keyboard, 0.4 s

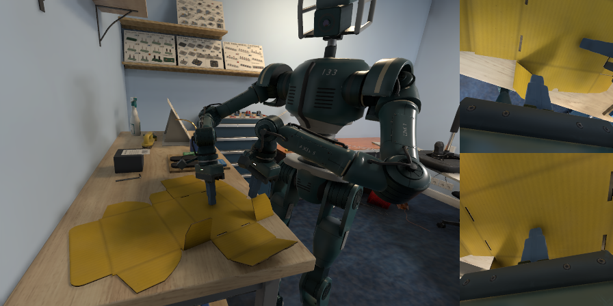R -39 366 654, 15 96 -22, -55 27 79, 0. L 85 308 606, -11 98 16, -56 -19 80, 0. Base. Camera 1267, 2 29 96, 100 -5 0

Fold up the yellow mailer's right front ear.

R> a35 r34 w84 i5 j4 L> a59 f18 s13 i4 j3
